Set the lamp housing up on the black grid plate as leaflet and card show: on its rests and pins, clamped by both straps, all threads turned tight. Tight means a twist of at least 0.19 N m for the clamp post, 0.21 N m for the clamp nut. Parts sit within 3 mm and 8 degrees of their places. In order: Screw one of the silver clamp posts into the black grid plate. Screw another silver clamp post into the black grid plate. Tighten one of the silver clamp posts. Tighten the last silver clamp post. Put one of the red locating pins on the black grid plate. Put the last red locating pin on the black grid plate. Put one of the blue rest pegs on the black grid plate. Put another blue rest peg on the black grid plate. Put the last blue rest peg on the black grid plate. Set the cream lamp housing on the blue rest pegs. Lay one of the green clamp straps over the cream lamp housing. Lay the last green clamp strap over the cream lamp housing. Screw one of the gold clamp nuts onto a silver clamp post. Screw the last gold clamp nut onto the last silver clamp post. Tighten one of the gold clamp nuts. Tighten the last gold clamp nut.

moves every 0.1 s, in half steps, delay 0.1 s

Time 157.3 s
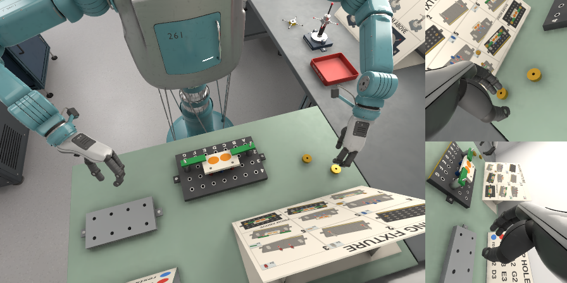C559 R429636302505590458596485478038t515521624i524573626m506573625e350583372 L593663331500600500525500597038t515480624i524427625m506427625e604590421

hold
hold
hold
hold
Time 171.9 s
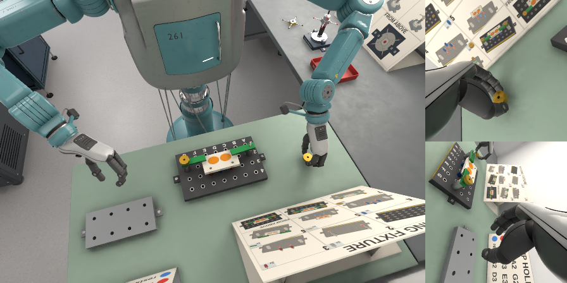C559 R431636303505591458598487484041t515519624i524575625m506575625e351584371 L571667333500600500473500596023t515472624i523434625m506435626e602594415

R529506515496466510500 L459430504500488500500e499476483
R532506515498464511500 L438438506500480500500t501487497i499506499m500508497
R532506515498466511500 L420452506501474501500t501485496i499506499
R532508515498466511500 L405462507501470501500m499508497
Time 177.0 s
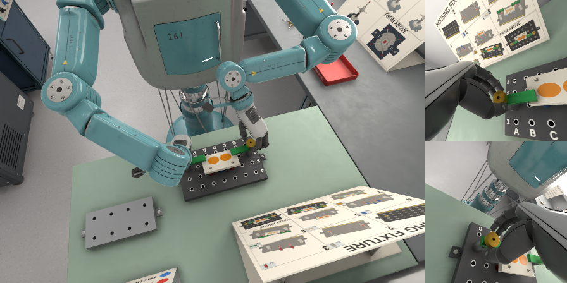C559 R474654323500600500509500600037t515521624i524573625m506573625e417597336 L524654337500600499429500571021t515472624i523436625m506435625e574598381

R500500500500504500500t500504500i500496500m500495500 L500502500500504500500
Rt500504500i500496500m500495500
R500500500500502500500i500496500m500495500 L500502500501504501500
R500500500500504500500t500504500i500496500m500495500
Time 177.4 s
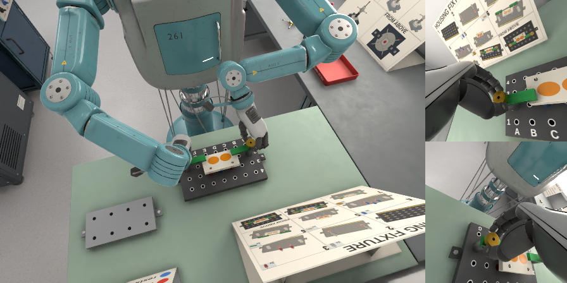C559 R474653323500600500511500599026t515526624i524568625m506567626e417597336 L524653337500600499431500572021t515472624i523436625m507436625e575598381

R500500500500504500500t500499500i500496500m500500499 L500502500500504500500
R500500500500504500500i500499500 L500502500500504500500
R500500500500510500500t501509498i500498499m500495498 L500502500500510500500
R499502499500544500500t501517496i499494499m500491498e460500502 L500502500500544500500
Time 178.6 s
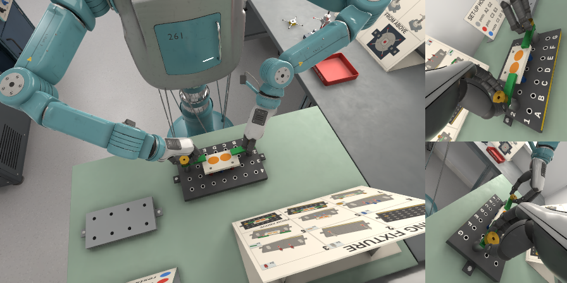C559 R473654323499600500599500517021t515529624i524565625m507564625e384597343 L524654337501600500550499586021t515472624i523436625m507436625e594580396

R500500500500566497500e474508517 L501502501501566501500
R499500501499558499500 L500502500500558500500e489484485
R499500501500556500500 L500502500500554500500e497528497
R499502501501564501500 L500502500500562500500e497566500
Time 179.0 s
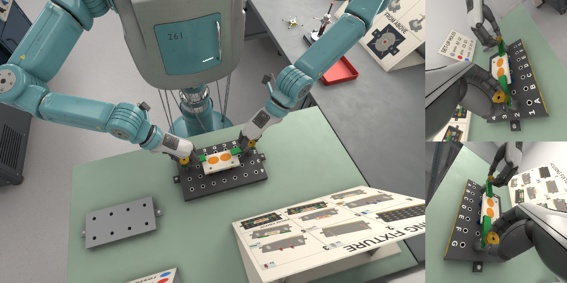C559 R473654323500600500596500471021t514529624i524566625m507564625e380599346 L524654337501600500584500555021t515472624i523436625m507437625e592576394

R499502501500576500500 L500502500501578501500
R500502500500588500500 L500502500501590501500
R500500500500596500500t504520493m499488495 L499502501500596500500
R500500500499600501500 L499502501500600500500
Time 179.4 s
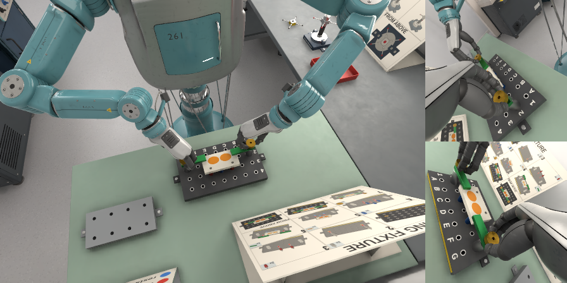C559 R473654323500600501564500424021t515529624i524566625m507564625e385606347 L524654337500600500600500500021t516472624i523436625m507437625e587587388

R500500500499602501500 L500502500501602499500e426510436
R500500500499596501500 L500502500501598499500
R500500500499582501500 L499502501500582497500
R500500500500568503500e568520499 L500502503500568497500
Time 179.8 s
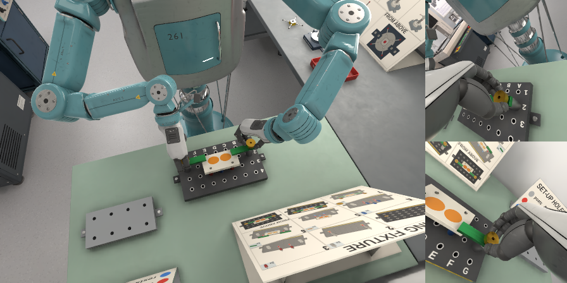C559 R473654323501600500500500400021t516529624i523565625m506563625e402616346 L524654337499600500576501435021t516472624i523436625m507437625e572589377

R501500501501558501500e557478478 L501500501500558497500
R501500501499538501500e534460471 L500500500501538499500
R500500500499516501500
L501500501500504497500
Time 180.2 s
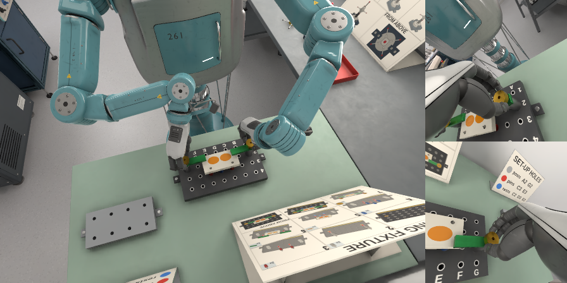C559 R473654324500600499466500406021t516529624i523565625m506563625e409612342 L524654337499600500551501414021t516472624i523436625m507437625e565589373

Lt499482495i500508498m499508497
Rt501517495i499492498m499492497 Lt499487496i500506498m499506497
R500498500500498500500t500507498i500497499m500497499 L500500500500498500500t500495499i500502499m500502499
Rt500499500i500501500m500501500e497486492 Lt501500500i499500500m501500500
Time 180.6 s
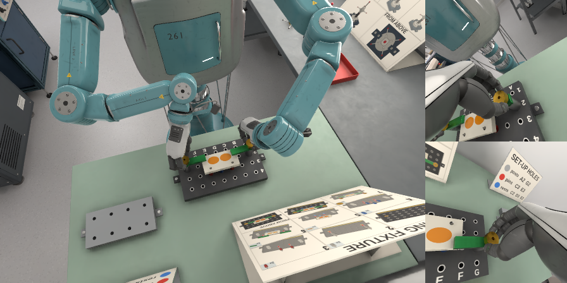C559 R473654324500600500465500406021t516529624i523566625m506563625e409612342 L524654337500600500550500413022t515473624i524436625m506436625e565588373

R500496500500496500500t500499500i500501500 L500498500500496500500t501501500i499499500m501499500
R500496500500492500500t500499500i500502500m500502500e492480491 L500496500500492500500t500501500i499498500m500498500
R500496500500458500500t500498500i500502500m500502500e463470491 L500496500500460500500t500501500i500497500m500498500e534494519
R500496500500420500500t500495500i500505500m500506500 L500496500500420500500t500504500i500495500m500494500
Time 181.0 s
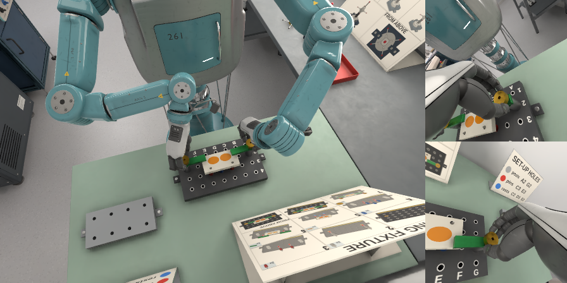C559 R473653323500600500472500404026t516526624i524568625m506566625e406607340 L524653337500600500556500417026t515475625i523434625m507434626e568588374

R500496500501400501500t500495500i500503500m500507500 L501496501500398500500t500505500i500495500m500494500
R500496500500394500500i500502500m500505500 L501498501499394501500t500503500i500497500e586492563
R500498500501394499500t500499500m500502500 L501498499499394501500
R499496501501394499500 L500496500499396501500
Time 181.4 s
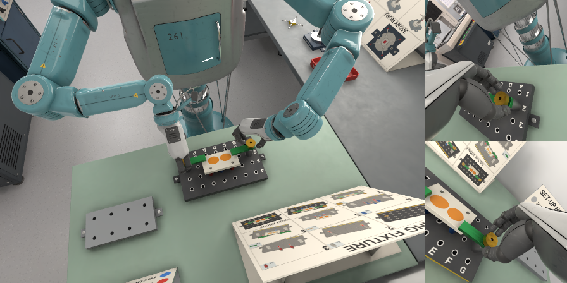C559 R473653323499600500542500409035t516521624i524571625m506572625e388599342 L524653337501600500597499474036t515479625i523429625m507428626e585587386

R500498500501406499500 L500498500499406501500e550472550
R500498500501418499500 L500498500499418501500t500499500e531454531
R499500499501426499500 L500500500499426501500
R500500497501434499500 L500500500500434503500e511456512
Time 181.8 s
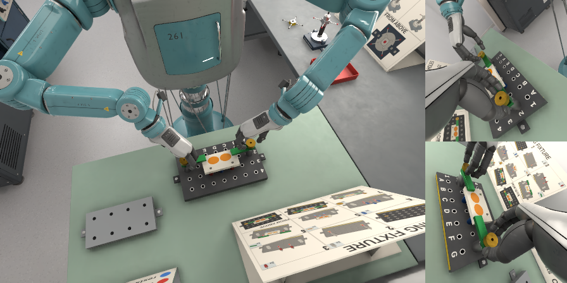C559 R473652324499600500589501454035t516522624i524571625m506572625e381591343 L524652337501600500592499539035t515479625i523429625m507428626e593578394

R500500497501440499500 L499500501500440503500
R501500499500442500500 L499498501501442501500
R500500500500438500500 L499500501500438500500
R500500500500426500500 L500500500500426500500
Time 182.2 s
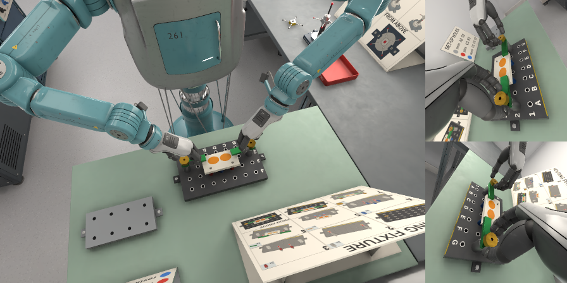C559 R473652323499600500600501497035t516522624i524571625m506572625e383588342 L524652337500600501567499574035t515478625i523429625m507428626e594577395

R500500500501416499500 L501500499499414501500e494544495
R503500500501406499500 L501500496497404500500
R501502501500398500500 L500500497499398499500
R501502501500394500500 L499500499500394500500e446538446
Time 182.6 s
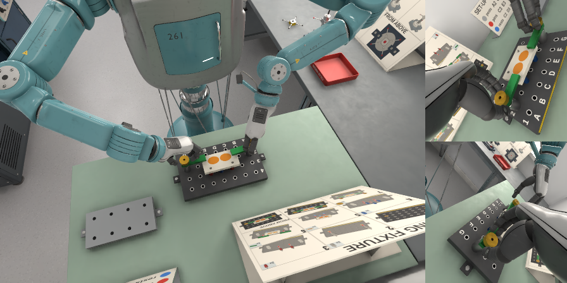C559 R473652323500600500582500557035t516522624i524571625m506572625e396592337 L524652337500600500509500600035t515478625i523429625m507428626e590586391

R500502500500394500500 L500502500500394500500
R500502500499394501500e605490484 L500504500500394497500
R500504500499398501500e600482490 L499506501501398499500e422530446
R500502500499432501500 L499502501501432499500
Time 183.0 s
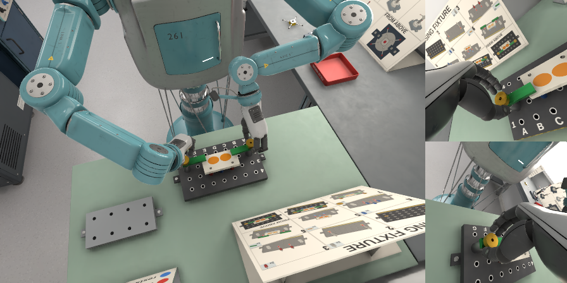C559 R474653324501600501520499598035t516522624i524571625m506572625e416591334 L524653337499600500437500578035t515478625i523429625m507428626e575594380

R500500500499472501500
R499500499
hold
Rt500502500i500498500m500498500 Lt500497500i501502500m500503500
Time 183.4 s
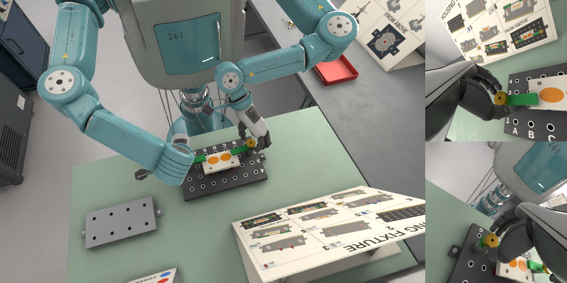C559 R473653323500600501499499600035t516522624i524571625m506572625e420591334 L524653337500600500423500563035t515478625i523429625m507428626e572594378

R500502500499502501500t500505500i500496500m500495500 L500502500t500494500i501504500m500506500
R500504500i500496500 L500504500500502500500t500494500i500505500
R500504500500504500500t499504500i500496500m500495500 Lt500494500i500505500m500506500
R500504500t499503500i500495500m500495500 L500504500500504500500t500499500i500505500m500503500
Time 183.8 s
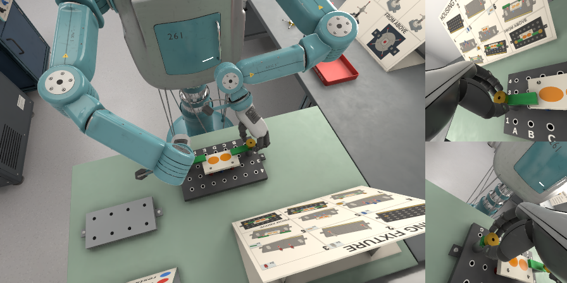C559 R473653323500600500500500600026t516526624i524567625m506567625e420591334 L524653337500600500423500564025t516473625i524433625m507433626e573594378

R500502500500504500500t500499500m500495500 Li500505500m500501499
R500502500500504500500t500498500i500495500m501500500 L500504500500504500500t500494498i499501499m500503498
Rt500504499i500499499m500498499 L500502500500504500500t501484495i499504498m499507497
R500502500500508500500t501514497i499495498m500494497 L500502500500508500500t502476492i498508497m499511496
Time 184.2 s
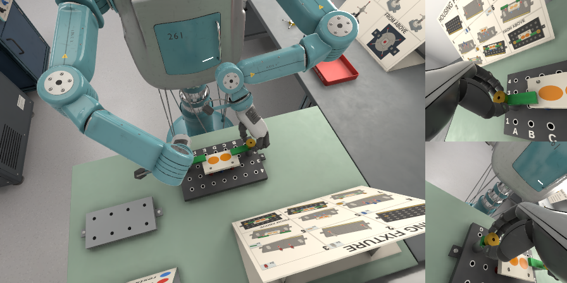C559 R473654324500600500503500600024t515525624i524564625m507565625e419591334 L524654337500600500425500566022t516472624i524435625m507434625e573594379

R501502499500542500500t502521494i498491497m499490496 L500502500500540500500t502476492i499511497m499512496e528480514
R500500500500580500500t501516496i499493498m500492497 L501500499500578500500t501477492
R500500500500600500500t501516496i499492498m500492497e404500508 L501500499500600500500e572460548
R501500499500604500500m500491497 L501502499500606500500i498509497
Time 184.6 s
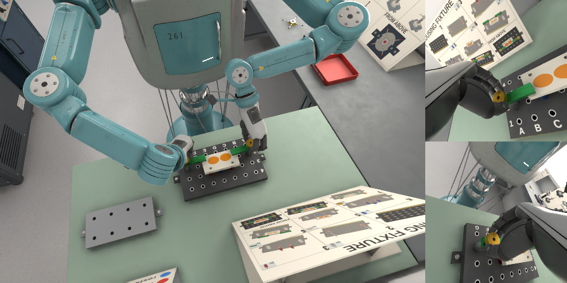C559 R473654324499600500549500587021t515528624i524563625m507565625e406592335 L524654337500600500464500593020t516471624i524437625m506435625e583589385

R501500499500604500500t502519494i498491497m499490496 L501502499500606500500e563462556
R500500497500604497500t502521493i498490497m499489496 L501500499500604500500
R500500497500596497500e426480523 L501502499501598501500
R500502497500588500500 L500502500500588503500
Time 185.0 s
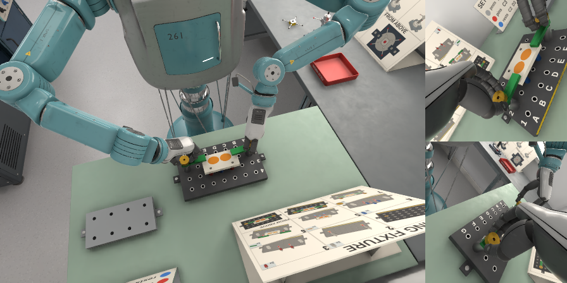C559 R474654324499600500595501531020t515528624i524563625m506565625e388590340 L524654337501600501537499593020t516471624i523436625m506435625e593580394

R500502497500576500500 L500502500500578503500e495436493
R500500497500560497500 L500502500500562503500e480428477
R500500497501550499500 L501500499500548500500
R500500497500546500500 L501500496500542500500e486484485
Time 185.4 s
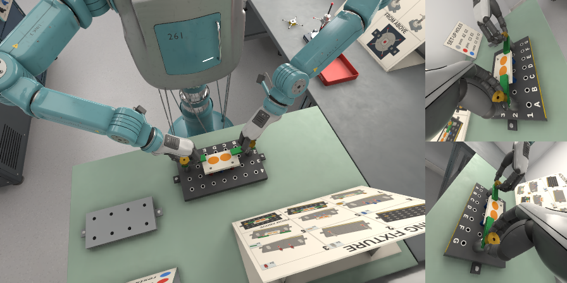C559 R474654324500600500599500485020t515528624i524563625m506565625e382586341 L524654337500600500575500566020t516471624i523436625m506435625e590567391

R500500497500544500500 L501500496500542500500
R499502499500552500500 L500500497500552500500t499477492e512570511
R499502499501566501500e503534508 L500502497501568499500e505594507
R500500497500578500500 L501500499500580500500
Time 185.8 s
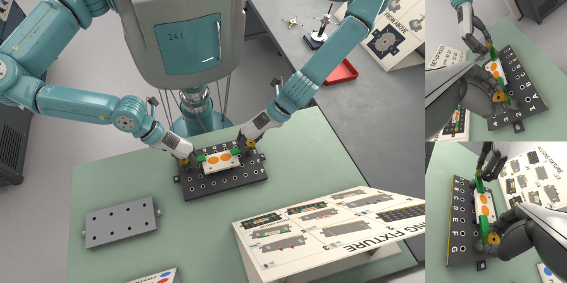C559 R474654324500600501586500449020t515529624i524563625m506565625e382590343 L524654337501600500594499533020t517471624i523436625m506436625e591579392

R500502497500590500500 L500500497500590500500
R500500497499600501500 L499500499500600500500t497477492
R500500497499604501500e574540483 L499500499500604500500
R497500497500606500500 L499500499500606500500
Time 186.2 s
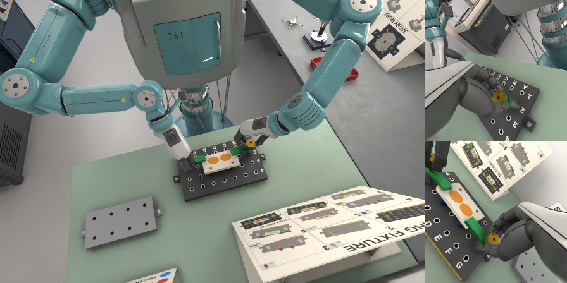C559 R474654323500600500533500406020t515528624i524563625m506565625e392600341 L524654337500600499594500465020t516471624i524436625m506435625e581587383

R497500497500606500500 L499500499501606499500e413504438
R499500499499600501500e593530492 L499500499501602499500
R497500500499566501500 L499500499501568499500
R497500500499528501500 L497500500501528499500
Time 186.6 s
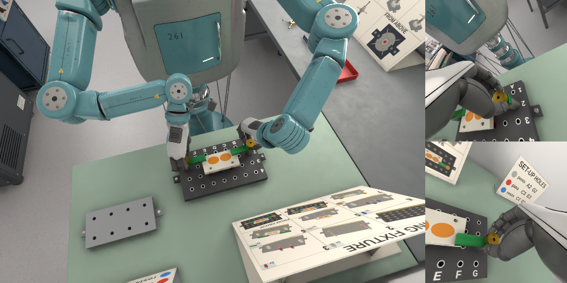C559 R474654323501600500468500405020t515528624i524563625m506564625e409607340 L524654337499600500552501415020t516471624i524436625m506435625e566587373

L497500500500506497500
hold
R497500500501498501500t501517495i499492498m500491497 Lt498482494i499508498m500509496
Rt500507498i499497499m500497499e497486495 L497498500t499493498i500503499m500504499
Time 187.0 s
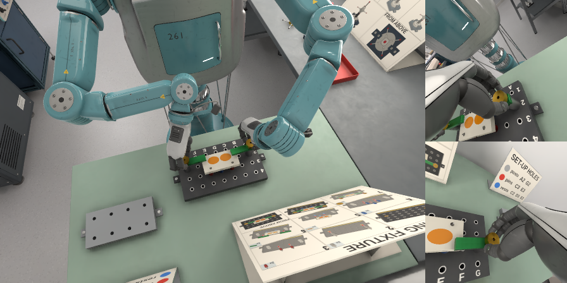C559 R474654323500600500465500406021t515528624i524563625m506564625e410607340 L524654337500600500550500413020t516471624i524436625m506435625e565587373

R499498499501496501500t500499500i500501500m500501500 L497498500500498500500t500501500i500499500m500499500
R499496499500496500500t500499500e497480492 L497496500t500501500m500499500
R497496500500490500500t500499500i500502500m500502500e491478492 L499496501501492499500t499501500i499498500m500498500
R499496499500458500500t500499500i500502500m500502500e463470494 L500496500500458497500t499501500i500498500m500498500
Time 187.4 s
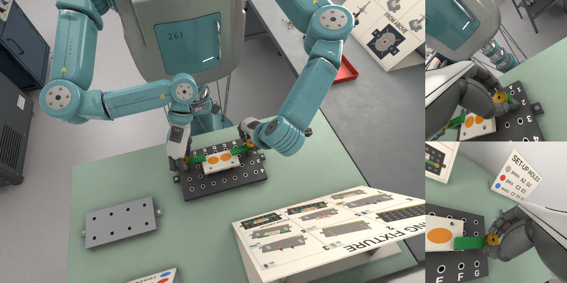C559 R474653323500600500468500405025t516525624i524565625m507566625e409603338 L524653337499600500552500415025t517474624i524434625m506433626e566587373

R500498500500420500500t500496500i500506500m500505500 L500496500499420499500t499505500i500495500m500495500
R499496501500400500500t499496500i500506500m500505500 L501496501500400500500t499505500i500494500e584496553
R499496501500394500500t499497500 L501496501501394501500
R499496501501392499500t499499500 L500496500501394501500i500499500e576484562
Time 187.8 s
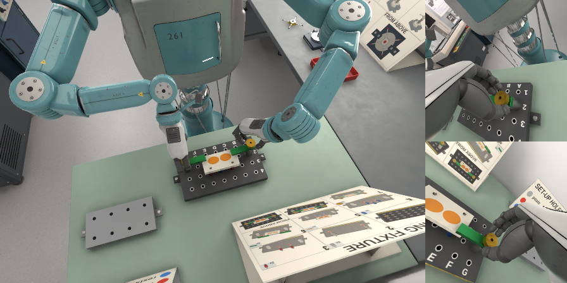C559 R473653323499600500532500405035t515521624i524571625m507571625e393596339 L524653337501600500594499465035t515478624i524427625m506429626e581586383

R499498501501392499500 L501498501499396501500
R500498500501404499500t500501500 L501498501499406501500m501500500e550468550
R500498500501420499500 L501500501499420501500e530456529
R500498500501428499500 L501500499500428500500
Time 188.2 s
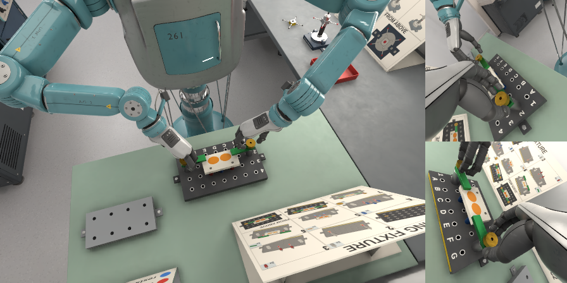C559 R473653323499600500585501447035t515521624i524571625m507572625e382587342 L524652337501600500595499532036t515479624i524428625m507428626e591579392

R501500499501436499500 L500500500500436500500e503448503
R500498497500444497500 L499498501500444503500e499452501
R501498499499448499500 L499500504500450503500
R500500500500448500500 L499500501500448500500
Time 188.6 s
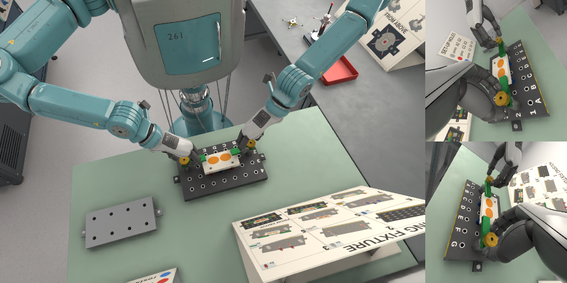C559 R473652323500600500599500488035t515522624i524571625m507572625e383582341 L524652337500600500573500568036t515479624i524428625m507428626e592571393

R501502501501438501500e519528493 L500502500500438500500
R501500499500426500500e527550494 L500500497500426500500
R501500501501416499500 L500498497500416500500
R499500501500406500500 L500498497497406500500
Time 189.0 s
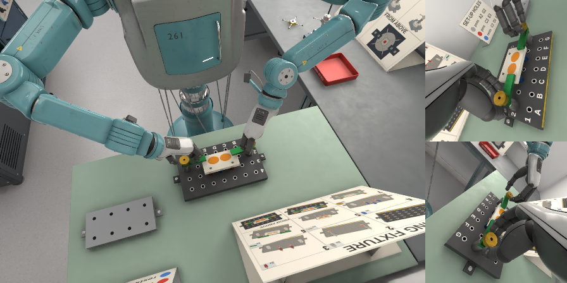C559 R473652323500600500592500538035t515522624i524571625m507572625e389589339 L524652337500600501530499595036t515479624i524428625m507428626e592580394

R500502500500398500500 L501502499497398500500e456540456
R503504500500394500500 L501504499500394500500
R501504501500394500500 L499502499500394500500e429536439
R500504500499394501500e603488487 L499504501501394499500
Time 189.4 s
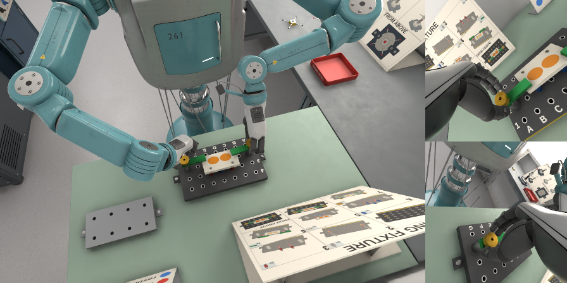C559 R474653323501600501541499591035t515522624i524571625m507572625e408592335 L524653337499600500457499590036t515479624i524428625m507428626e582588384

R499502499497406503500 L499504501500406497500
R499500499497446503500 L499502501500444497500
R499500499499482501500
hold
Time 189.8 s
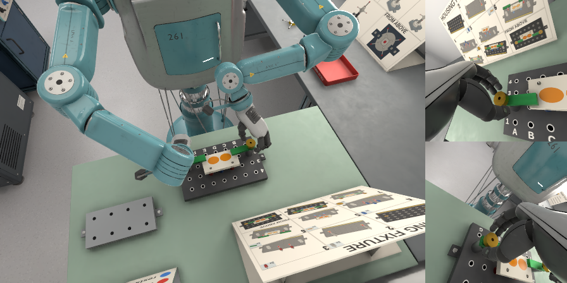C559 R473653323500600501499499600035t515522624i524571625m507572625e420591334 L524653337500600499422500563036t515479624i524428625m507428626e572594378

hold
R501502499t500504500i500496500m500496500 L500502500503502500500t500496500i500503500m500505500
R500504500499502501500t500505500i500495500m500495500 L500504500t500495500i500504500m500506500
R500504500499504501500t500505500i500495500m500495500 L500504500500504500500t500495500m500506500
